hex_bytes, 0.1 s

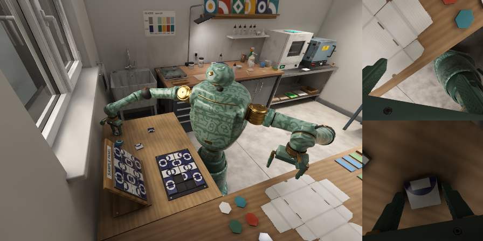R -482 829 967, 0 100 0, -88 0 47, 61. L 481 618 469, 0 100 0, -86 0 51, 110. Base. Camera 847, 1 59 81, 100 -2 0

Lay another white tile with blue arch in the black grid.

7FF8067FB800800800CFA800800800800800800000800800800
